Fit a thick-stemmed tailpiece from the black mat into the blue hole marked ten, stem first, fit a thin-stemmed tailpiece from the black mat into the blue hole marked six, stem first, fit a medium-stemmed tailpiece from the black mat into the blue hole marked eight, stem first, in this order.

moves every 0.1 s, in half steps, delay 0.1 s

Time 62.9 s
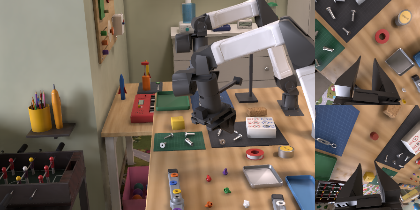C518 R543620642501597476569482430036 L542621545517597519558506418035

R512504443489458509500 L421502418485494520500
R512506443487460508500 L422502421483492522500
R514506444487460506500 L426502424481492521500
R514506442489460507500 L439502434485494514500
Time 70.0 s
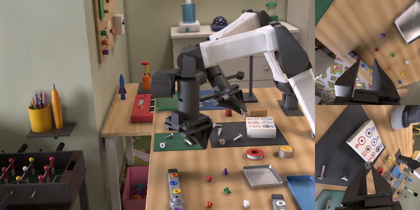C518 R567626595545580460567441455017 L520622521498600504561505421035

R521482500517534480500
R519484500517532480500
R521484498517532480500
R521484498517532478500
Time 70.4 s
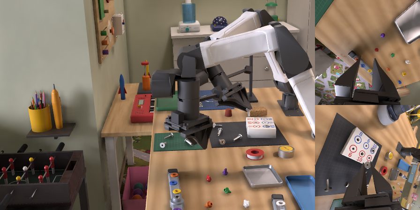C518 R571623595547579460546440435017 L520622521498600504561505421035

R521486498519532479500
R520490498519532481500
R520492496519532481500
R518494495517532480500
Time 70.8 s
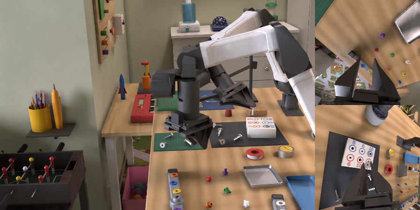C518 R575621595549578460522445420017 L520622521498600504561505421035

R516494495517532480500
R516494497519532481500
R516494497519532481500
R516496497519532481500
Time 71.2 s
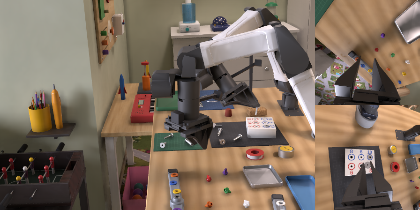C518 R578621594551576460497455411017 L520622521498600504561505421035

R515498499519532481500
R513498498519532479500
R511500497519532479500
R511502497521530481500
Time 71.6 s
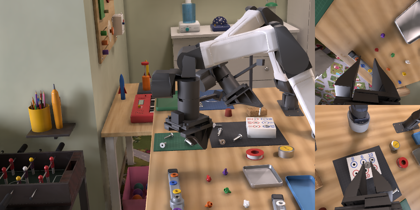C518 R581621594553575459473470409017 L520622521498600504561505421035

R511504497521530481500
R509504499521530479500
R506508500519530479500
R506510500521530481500
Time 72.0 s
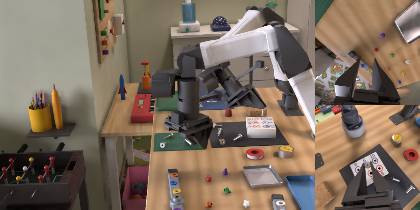C518 R584622594555573460450491414017 L520622521498600504561505421035

R507510498521530481500
R503508499518524485500
R500508500512520487500
R498506499507514492500
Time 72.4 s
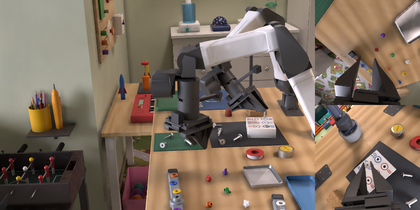C518 R585624593557572459435508424017 L520622521498600504561505421035

R501504498504508495500
R499500497503504499500
hold
hold
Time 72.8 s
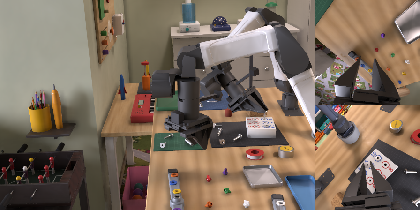C518 R585625593557571459432513428017 L520622521498600504561505421035

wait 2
R503504499501500498500
R507510498499500496500
R504512499
R504512499501500496500
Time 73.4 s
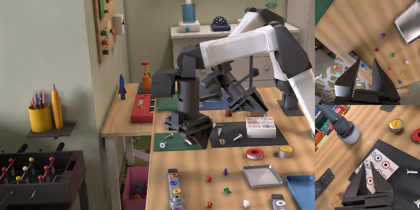C518 R585626593558570459432514428017 L520622521498600504561505421035

R503510497
R503510499
R501510498
R501508498
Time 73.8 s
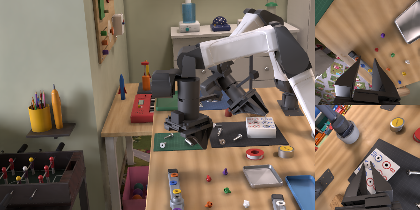C518 R586627593559570459432515428017 L520622521498600504561505421035

R501508498
R503508499
R502510501
R502512501
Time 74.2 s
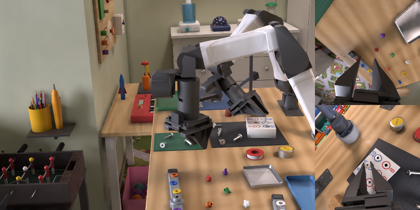C518 R585628593558570459432514428017 L520622521498600504561505421035

R503512499
R502512501
hold
R502506501
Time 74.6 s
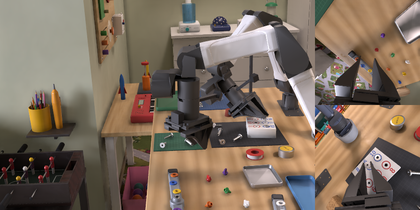C518 R585630593558570459432514428017 L520622521498600504561505421035

hold
hold
R501512503
R499520502503500499500
R502520501
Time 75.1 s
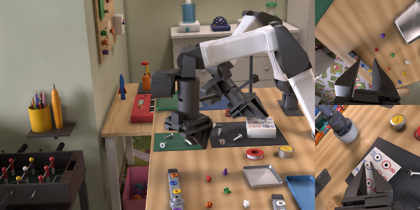C518 R585631593558570459432514428017 L520622521498600504561505421035

R502516501
hold
hold
R499504502500500500512
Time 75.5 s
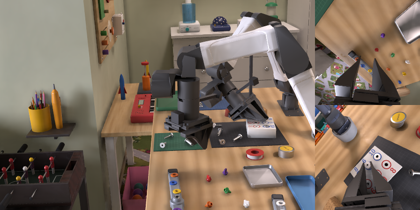C518 R585632593559570459432515428017 L520622521498600504561505421035

R500500500
R503498499
R500496500500500500500
hold
R498496499
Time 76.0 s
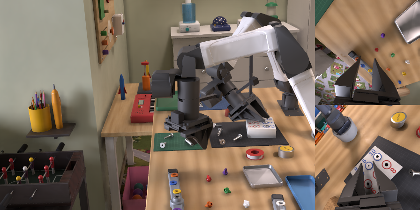C518 R585632593559570459433515428029 L520622521498600504561505421035

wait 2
R496492499496492511508
R492488498493486523500
R490484497492480531500
R492484498491478535500
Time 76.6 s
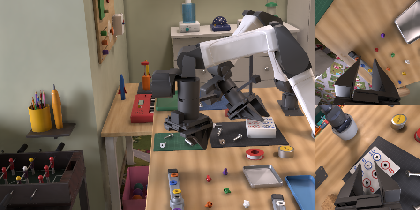C518 R585631593554575461437505422037 L520622521498600504561505421035

R489484496490476537500
R487484494492476537500
R483484493492478537500
R483482493492478537500
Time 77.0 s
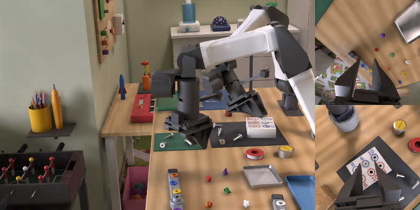C518 R583628592543583464449490415037 L520622521498600504561505421035

R480482491492476537500
R480480489494476538500
R478482489495476536500
R476482488495476536500
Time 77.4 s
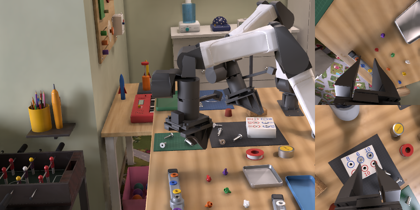C518 R580625590527590466466476409037 L520622521498600504561505421035

R473482487495476536500
R473482487497476537500
R471482486497476537500
R469482486496476539500
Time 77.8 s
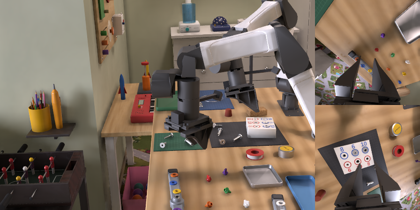C518 R575623588512594467488468406037 L520622521498600504561505421035

R468484483499476537500
R466484481500476538500
R466486481501476536500
R466490483503476537500
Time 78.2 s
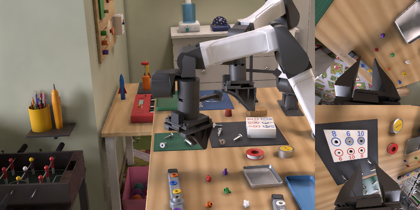C518 R569620585494594467511468406037 L520622521498600504561505421035

R468492483506476535500
R468494483508476534500
R471504485511474533500
R473518487513474531500
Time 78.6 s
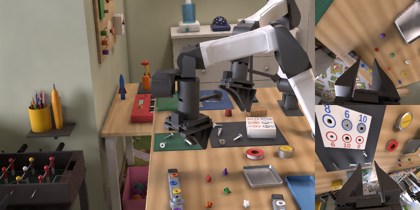C518 R563620582478593469532477408037 L520622521498600504561505421035

R476524488514474530500
R482524492514476530500
R489518494512480527500
R492512498510484522500
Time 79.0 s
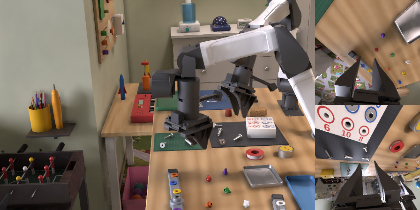C518 R559623580464589472550493414037 L520622521498600504561505421035

R496504499506490514500
R496500499503494509500
hold
hold
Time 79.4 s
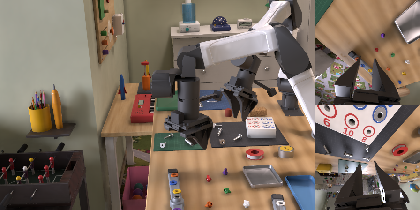C518 R558625580459587474556501417037 L520622521498600504561505421035

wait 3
R503516499497500501500
R503536499496502501500
R504552499496502501500
R505556497
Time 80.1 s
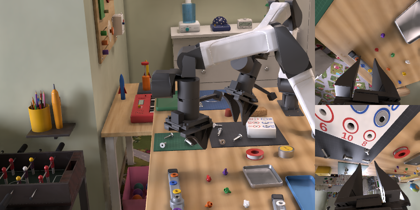C518 R559630580459587473555500417037 L520622521498600504561505421035

R502556501
R502548501
R502536501
R504528501499500497500
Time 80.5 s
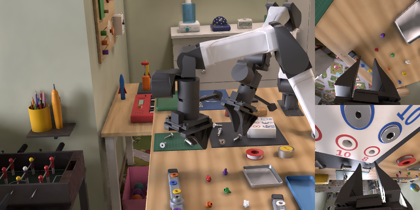C518 R559639580458586472555500416037 L520622521498600504561505421035

R504520499
R503514499
hold
hold
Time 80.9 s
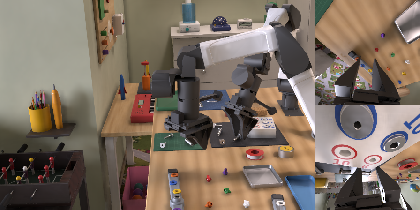C518 R559642580458586472555499416037 L520622521498600504561505421035

hold
R503506499500500500464
hold
hold
hold
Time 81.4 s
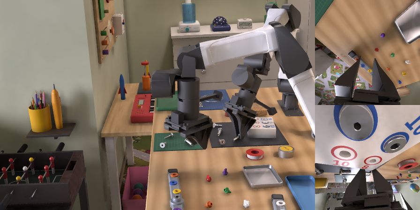C518 R559642580458586472555499417017 L520622521498600504561505421035

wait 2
R501492503499508489500
R501478504498514480500
R503464505496520472500
R508458509495524469500
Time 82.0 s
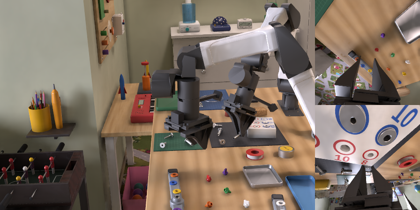C518 R559639580464589473550494414017 L520622521498600504561505421035

R513460511494526467500
R519462512494526467500
R522466516494524465500
R524464518494526465500
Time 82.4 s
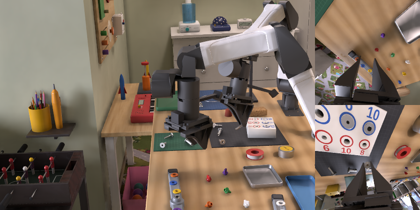C518 R562632583480595475532482407017 L520622521498600504561505421035

R525462521494526467500
R527462521493526468500
R530466524493526468500
R532470525493526468500
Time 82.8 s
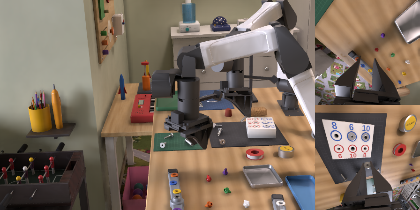C518 R568625588500596471506471404017 L520622521498600504561505421035

R533474523493526468500
R534480524493528468500
R536484526494528467500
R534486526494528467500
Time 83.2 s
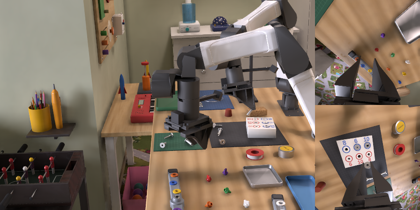C518 R574621592513594469488470405017 L520622521498600504561505421035

R531488522494528467500
R531490522494528467500
R531492520494528467500
R528494517493526468500
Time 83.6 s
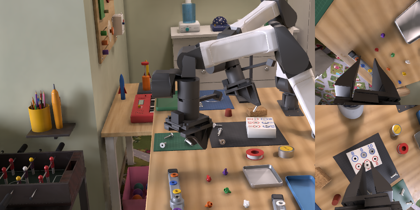C518 R579620597527589462464473411017 L520622521498600504561505421035

R526498517493526468500
R522502516493528468500
R519508514496528467500
R514514509496528467500
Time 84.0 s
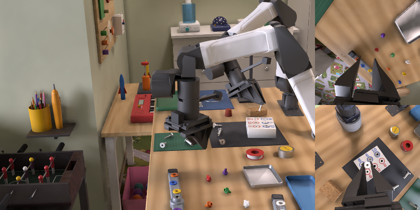C518 R584620600537580453444479420017 L520622521498600504561505421035

R510518507494528467500
R508518507494528467500
R507516504495524471500
R504514501497518478500
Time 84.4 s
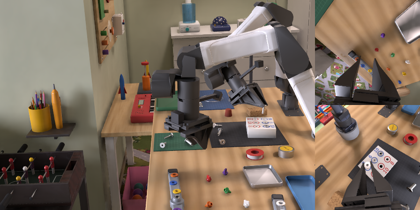C518 R586624601544570443427491432017 L520622521498600504561505421035

R502510501498512487500
R500508500499508491500
hold
hold
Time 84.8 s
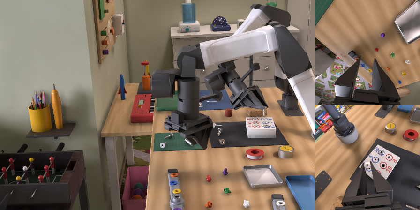C518 R586625602546565439422496437017 L520622521498600504561505421035

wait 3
R500504500
R499508502501500498500
R502510501
R503510499501500498500
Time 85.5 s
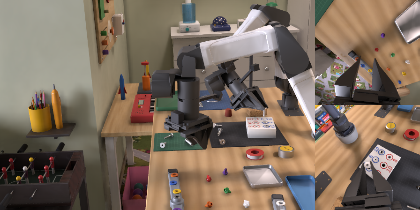C518 R586626602546565440422497437017 L520622521498600504561505421035

R500510500501500498500
R498508499
R500508500
R498506499
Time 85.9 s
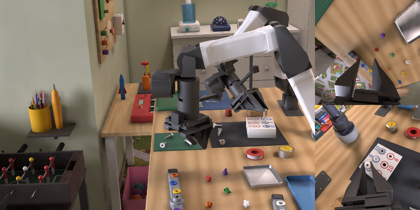C518 R587628602547565440423498437017 L520622521498600504561505421035

R501506498
R500506500
R500508500
R502510501
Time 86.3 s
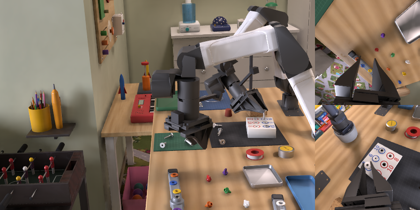C518 R586628602547565440422498437017 L520622521498600504561505421035

R502512501
R503514499
hold
hold
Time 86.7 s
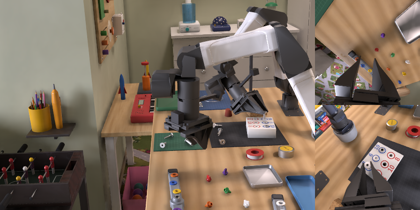C518 R587630601547565440422498437017 L520622521498600504561505421035

R499504502
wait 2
R503512499
R501520498
R501522498
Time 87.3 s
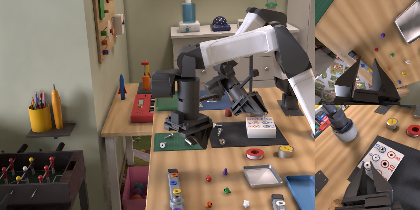C518 R587631601547565440422498437017 L520622521498600504561505421035

R500518500
hold
R500506500
R501504498
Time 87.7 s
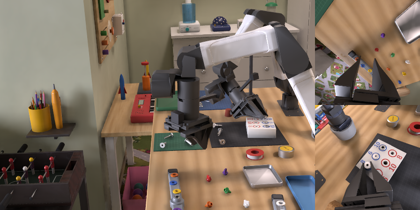C518 R587634601547565440422498437017 L520622521498600504561505421035

hold
R500504500500500500511
R497502501
R500500500
R500496500
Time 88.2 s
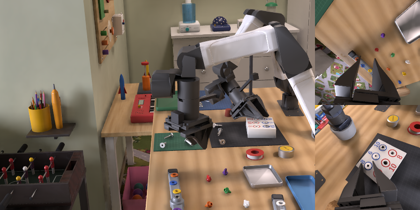C518 R587634601547565440422498437028 L520622521498600504561505421035

R498494499499500502500
R498494499
hold
hold
R497474497500498513508
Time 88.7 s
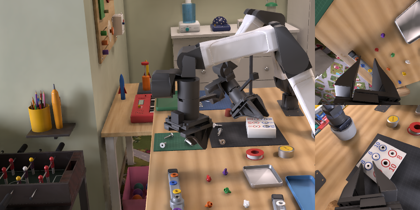C518 R587633601547565440422498437028 L520622521498600504561505421035

R491450489501498523500
R479430474500496534500
R470422457501496536500
R460426441504498528500
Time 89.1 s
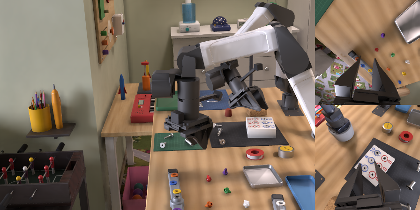C518 R584624598537571440425485436036 L520622521498600504561505421035

R454434433507500519500
R447438429513500506500
R449442429520500498500
R464458449522500490500
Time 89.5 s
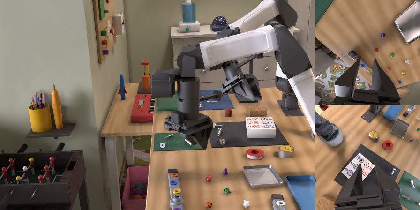C518 R574610585529578445427480434036 L520622521498600504561505421035

R486480472518500489500
R497494491511500491500
R499500497506500496500
R498500499
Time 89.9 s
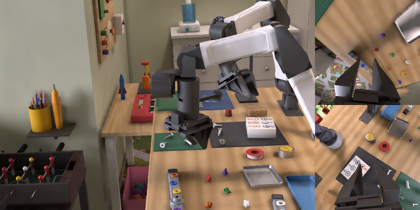C518 R571606580533581452426491433036 L520622521498600504561505421035

hold
hold
hold
hold
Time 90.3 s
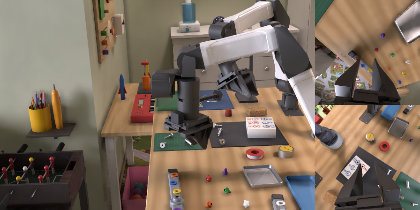C518 R571606579533581452426491433036 L520622521498600504561505421035

hold
hold
hold
hold
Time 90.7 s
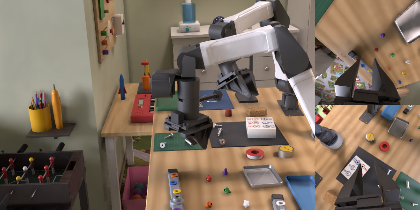C518 R571606579533581452426491433036 L520622521498600504561505421035

hold
hold
hold
hold
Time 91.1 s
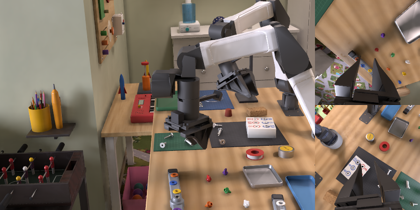C518 R571606579533581452426491433036 L520622521498600504561505421035

done
